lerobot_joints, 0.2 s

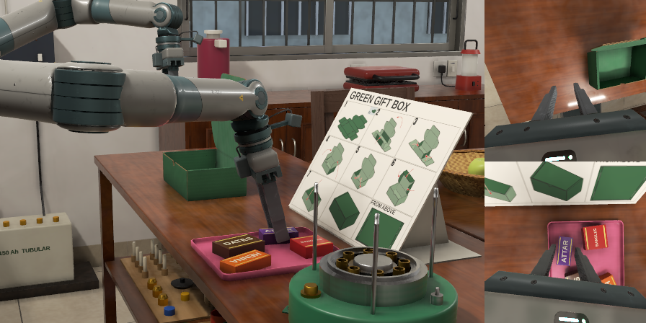R joints 92 62 -98 96 80 -73 45, 666 -450 27, 26 -4 -97, -14 -99 0, 49. L joints 116 45 -113 94 115 -78 44, 635 265 162, 0 -18 -98, 3 -98 18, 44. Torso joints 553. Camera 175 -1673 439, 32 93 -21, 95 -32 0
{"right_j1.pos": 92.4, "right_j2.pos": 61.8, "right_j3.pos": -97.9, "right_j4.pos": 96.2, "right_j5.pos": 79.7, "right_j6.pos": -73.0, "right_j7.pos": 44.8, "right_grip.pos": 38, "left_j1.pos": 115.8, "left_j2.pos": 45.2, "left_j3.pos": -113.0, "left_j4.pos": 93.6, "left_j5.pos": 114.9, "left_j6.pos": -77.9, "left_j7.pos": 44.3, "left_grip.pos": 34, "t1.pos": 553.4}

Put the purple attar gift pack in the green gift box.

{"right_j1.pos": 92.0, "right_j2.pos": 61.8, "right_j3.pos": -98.0, "right_j4.pos": 96.2, "right_j5.pos": 79.4, "right_j6.pos": -72.6, "right_j7.pos": 45.0, "right_grip.pos": 38, "left_j1.pos": 115.9, "left_j2.pos": 45.2, "left_j3.pos": -113.0, "left_j4.pos": 93.6, "left_j5.pos": 114.9, "left_j6.pos": -77.9, "left_j7.pos": 44.3, "left_grip.pos": 34, "t1.pos": 553.4}
